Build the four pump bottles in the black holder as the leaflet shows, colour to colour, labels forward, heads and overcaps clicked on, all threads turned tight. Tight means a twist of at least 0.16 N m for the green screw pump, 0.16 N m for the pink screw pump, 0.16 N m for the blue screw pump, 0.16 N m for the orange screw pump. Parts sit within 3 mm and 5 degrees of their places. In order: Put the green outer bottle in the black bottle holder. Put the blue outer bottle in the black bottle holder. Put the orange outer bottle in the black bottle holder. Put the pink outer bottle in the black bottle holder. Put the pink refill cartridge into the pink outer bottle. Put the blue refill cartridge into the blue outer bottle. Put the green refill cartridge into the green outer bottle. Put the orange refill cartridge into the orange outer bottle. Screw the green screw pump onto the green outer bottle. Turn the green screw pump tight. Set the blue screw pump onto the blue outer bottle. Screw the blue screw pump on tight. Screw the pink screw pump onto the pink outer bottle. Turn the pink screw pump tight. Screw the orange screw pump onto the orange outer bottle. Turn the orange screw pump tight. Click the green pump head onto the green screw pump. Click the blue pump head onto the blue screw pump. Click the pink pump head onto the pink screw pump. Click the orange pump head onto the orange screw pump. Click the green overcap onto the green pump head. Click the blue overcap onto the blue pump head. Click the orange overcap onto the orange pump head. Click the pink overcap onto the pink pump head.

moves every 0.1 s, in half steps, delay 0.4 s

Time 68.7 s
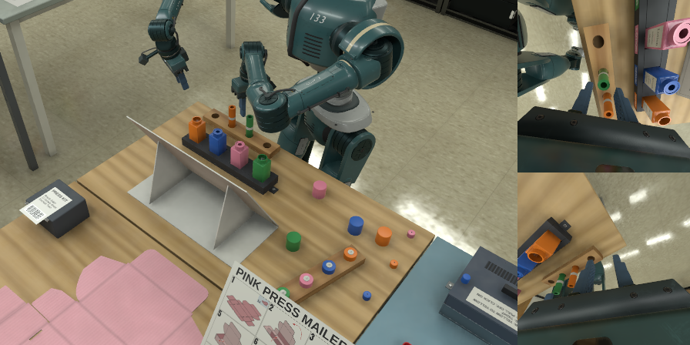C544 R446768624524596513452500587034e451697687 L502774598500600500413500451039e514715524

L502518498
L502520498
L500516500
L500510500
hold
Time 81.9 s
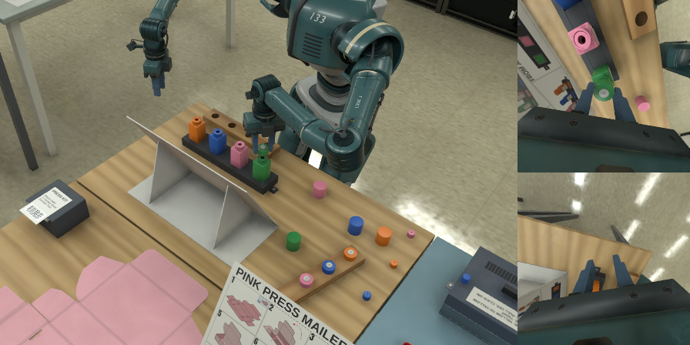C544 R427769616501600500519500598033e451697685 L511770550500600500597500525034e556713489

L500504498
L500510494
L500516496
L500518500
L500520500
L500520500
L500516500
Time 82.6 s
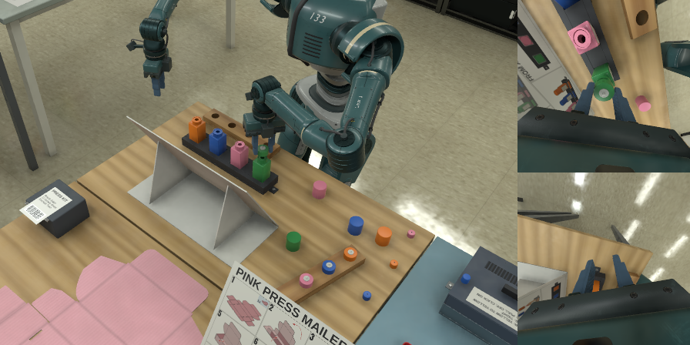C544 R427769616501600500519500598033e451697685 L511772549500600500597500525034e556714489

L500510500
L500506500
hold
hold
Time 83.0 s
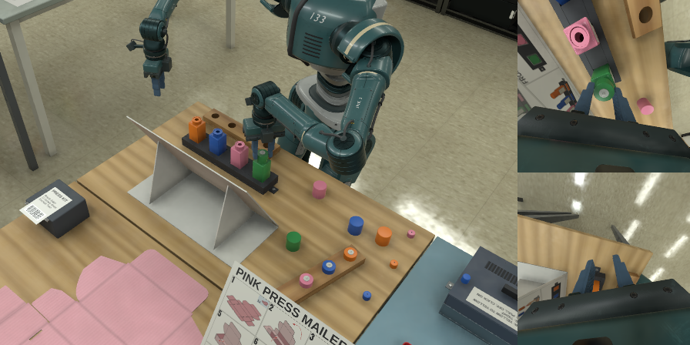C544 R427769616501600500519500598033e451697685 L511776549500600501597499525034e557716489

L500504500500532498500
L500504500500568498500e494484496
L500504500500592498500
L500504500500604498500
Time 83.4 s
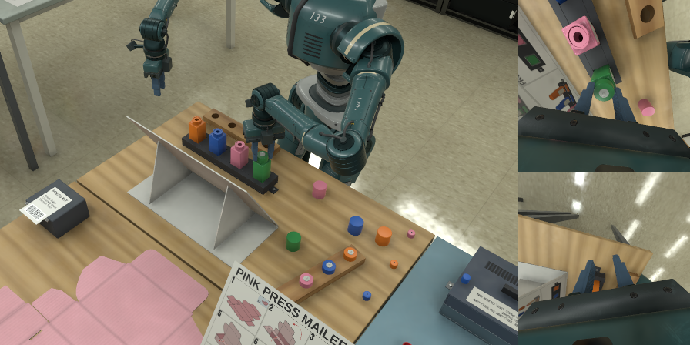C544 R427769616501600499519500598033e451697685 L511777549500600501597500525034e557716490

L500504500500612498500
L500504500500612498500
L500502500500614498500e490480501
L500502500500614498500
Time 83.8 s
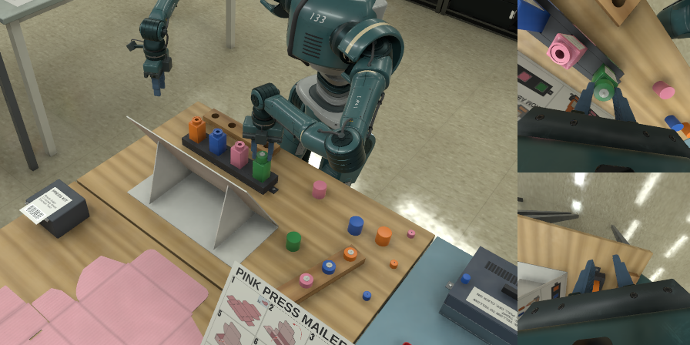C544 R427769616501600500519500598033e451697685 L511777549501600500596500473034e556714489

L500502500500612498500
L502502500498612498500
L502502500498612498500e490482501
L500502498498612498500
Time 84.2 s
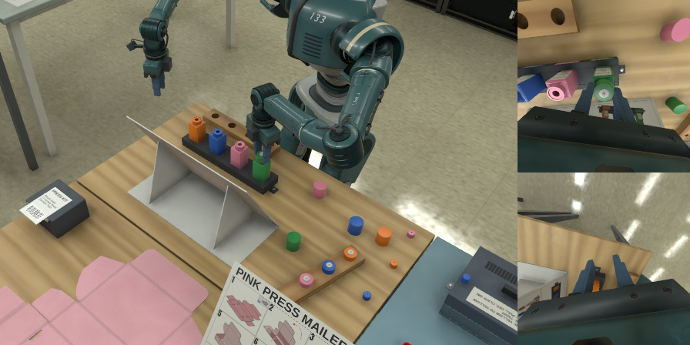C544 R427769616501600499519500598033e451697685 L511777550500600500544500410034e554711489

L500502498500612498500
L500502498500612498500e494482500
L500500500498610500500
L500500500498612500500
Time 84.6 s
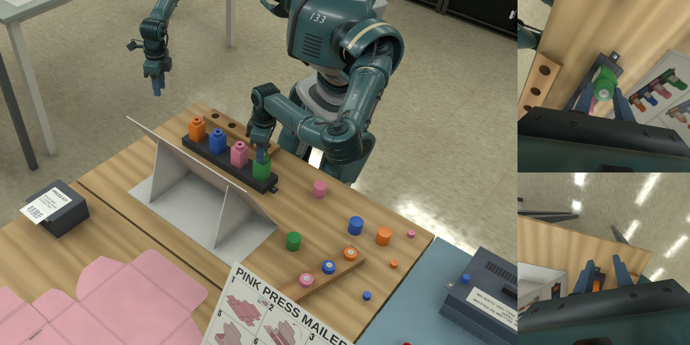C544 R427769616501600500519500598033e451697685 L511777550500600500463500407034e553707489

L498500500500612500500
L498500498500612498500e494478500
L500500498500612500500
L500500498500612500500
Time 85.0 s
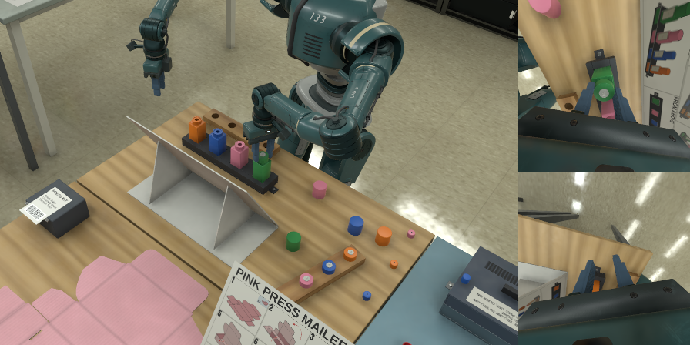C544 R427769616501600500519500598033e451697685 L512777550500600499406500466034e552704489

L500500500500612498500
L500500500500612498500e492482502
L500498498500612498500
L500498498498612498500
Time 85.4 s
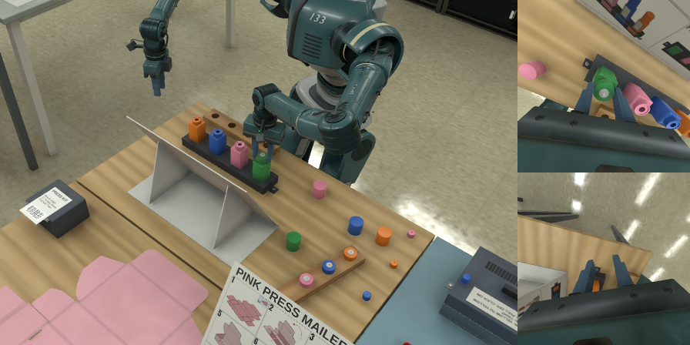C544 R427769616501600500519500598033e451697685 L512777550499600500417499556034e551699489

L500500498498610498500e490480504
L500500498498610498500
L500500498498598498500
L500498498498578500500
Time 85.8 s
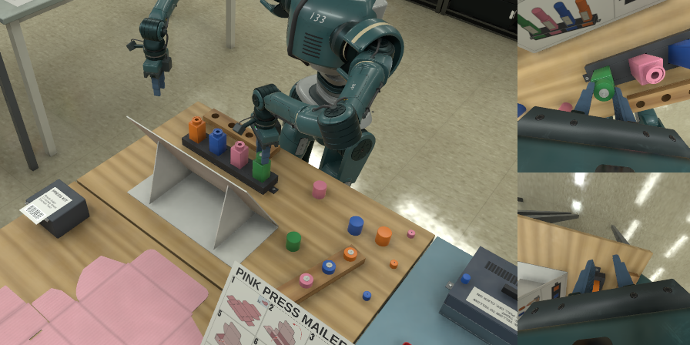C544 R427769616501600500519500598033e451697685 L512777550500600501477499597034e550697489

L498498498498546500500
L498500498498516500500
hold
L500500498
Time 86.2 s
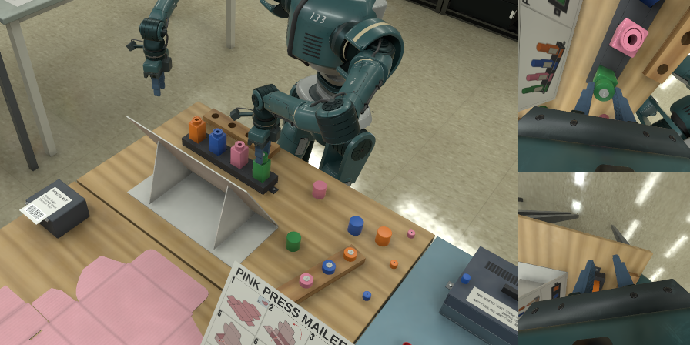C544 R427769616501600500519500598033e451697685 L512777550500600501556499583034e549693490

L500500498500500500511
hold
hold
hold
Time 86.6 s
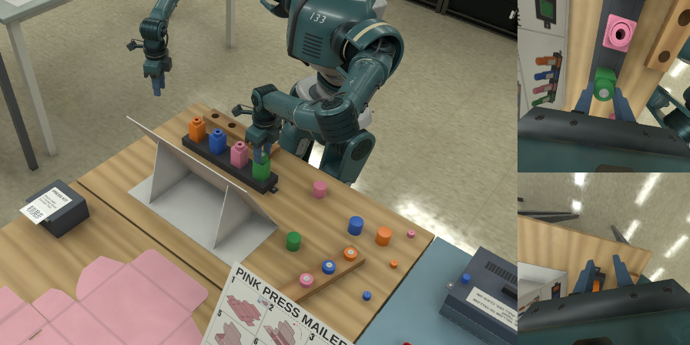C544 R427769616501600500519500598033e451697685 L512777550500600501561499579034e548693490

L500500502498494502500
L500500500498466502500
L502500500500436500500
L500500500502410500500e504506498
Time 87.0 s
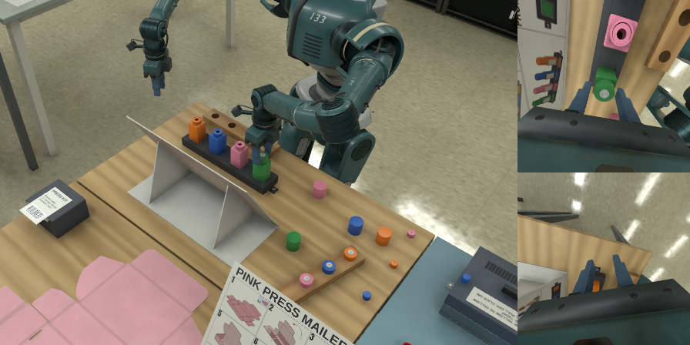C544 R427769616501600500519500598033e451697685 L512777549500600501561499579045e549693490

L500500500500394502500
L500500500500386502500
L500500502500386502500
L500500502500386502500
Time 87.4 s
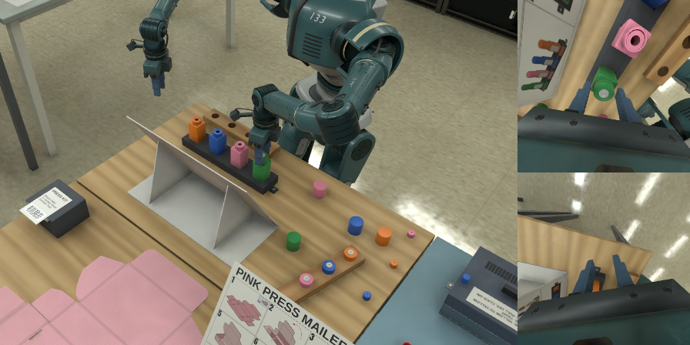C544 R427769616501600500519500598033e451697685 L512777549500600501532499595045e549694490

L500500502500388502500e504514498
L500500500500386502500
L500500500500386502500
L500500500500386502500
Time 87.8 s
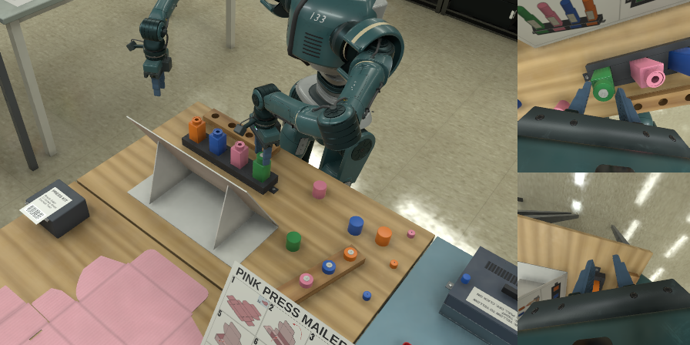C544 R427769616501600500519500598033e451697685 L512777550499600500450500587045e550697490

L500500500500386502500e500512502
L500500500500386502500
L500500502500386502500
L500500500500386502500
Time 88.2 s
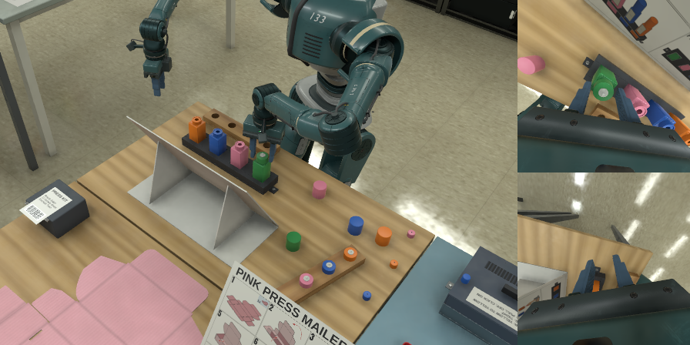C544 R427769616501600500519500598033e451697685 L512777550499600500402499520045e551701489

L498502500500390502500e504516500
L498500500500400502500
L500500500500418500460
L500500498500452500460
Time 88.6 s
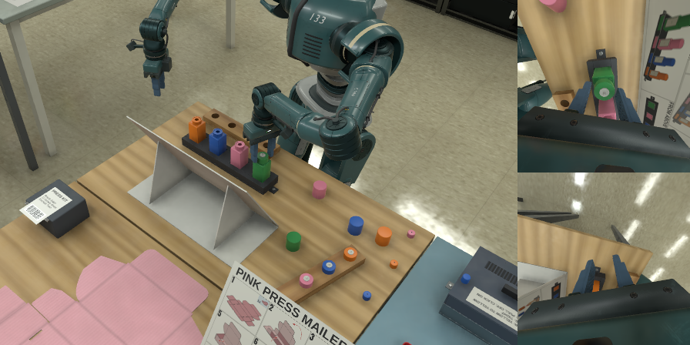C544 R427769616501600499519500598033e451698685 L511777550500600499421499439045e552704489

L500500500500484500460
hold
L500500500500506500500
L500500500500532500500
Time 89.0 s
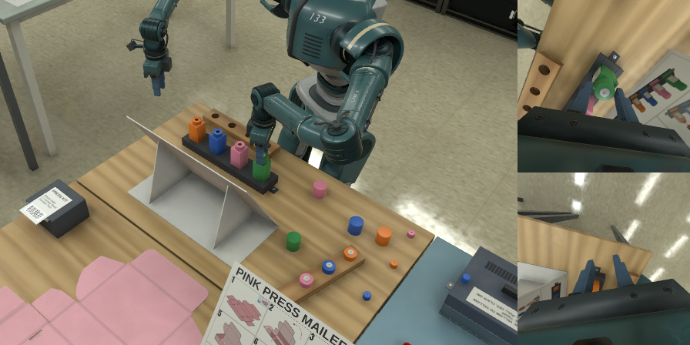C544 R427769616501600500519500598033e451697685 L511777550501600500477500403037e553707489

L500500500500560500500e494488502
L500500500500584500500
L500500500500598500500
L500500500500604498500e494484500
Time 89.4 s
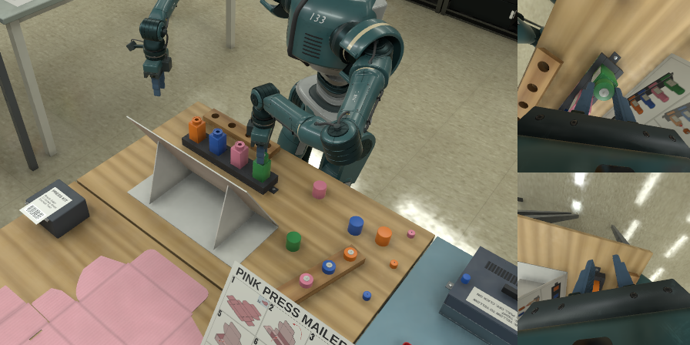C544 R427769616501600500519500598033e451697685 L511777550501600500471500404034e553708489

L500500500500604498500
L500500500500606498500e494482500
L502500500500606500500
L502500498500604500500
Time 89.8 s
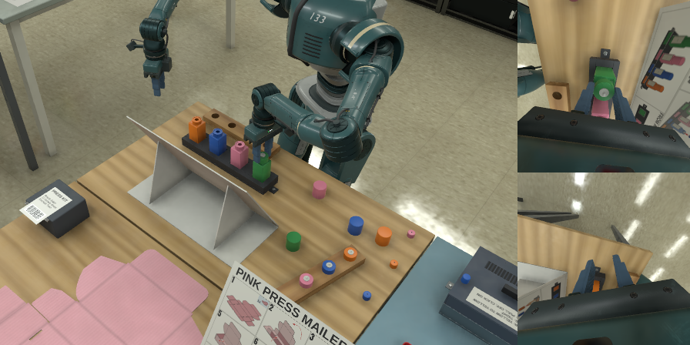C544 R427769616501600500519500598033e451697685 L511777550500600500422500437034e552705489

L500500498498604498500e494482500
L500500498498604498500
L500500500500604498500
L500500498500604498500e494484502
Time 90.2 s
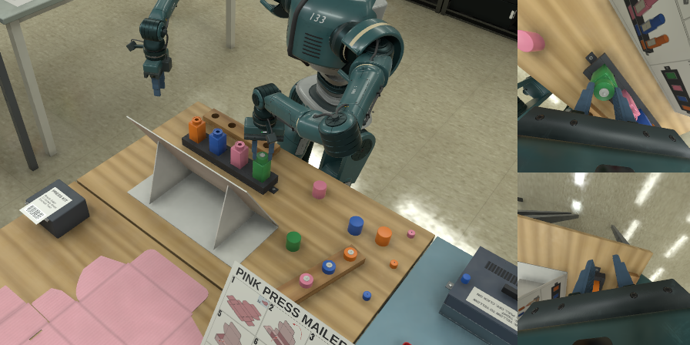C544 R427769616501600500519500598033e451697685 L512777550499600500401499512034e551702489

L500502498498604498500
L500502498498606498500
L500502498498606498500e490480504
L500502498498604498500
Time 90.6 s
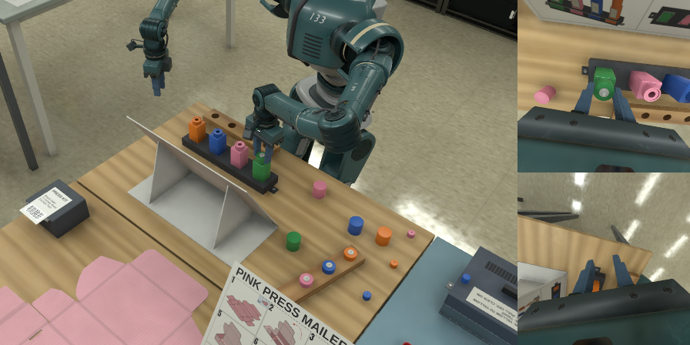C544 R427769616501600500519500598033e451697685 L512777550499600501438499578034e551699489

L500500496498602498500
L500500496498590498500
L498500498498576500500
L498500498498544500500
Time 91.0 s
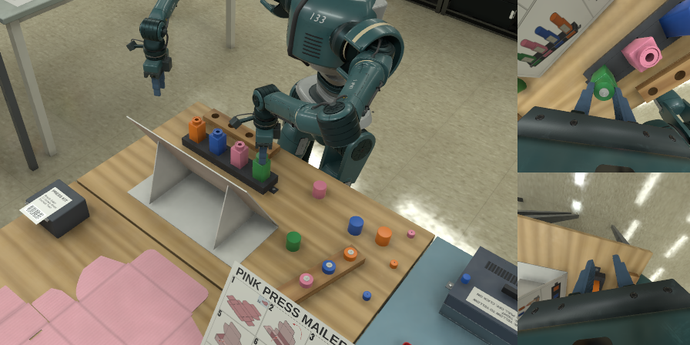C544 R427769616501600500519500598033e451697685 L512778550499600501512499599034e549695490

hold
L500500498498502502500
hold
hold
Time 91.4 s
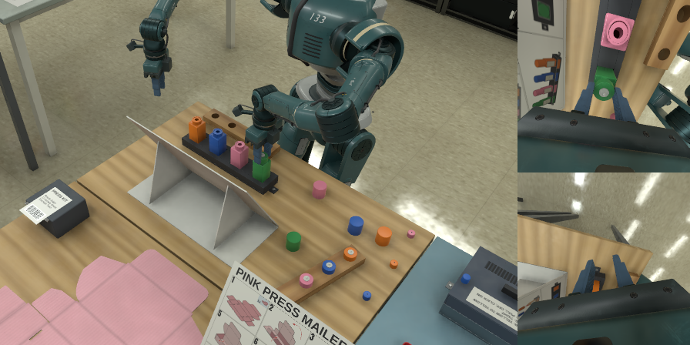C544 R427769616501600500519500598033e451697685 L512778550501600502568498573034e548693490

L498500498498500500511
hold
hold
hold
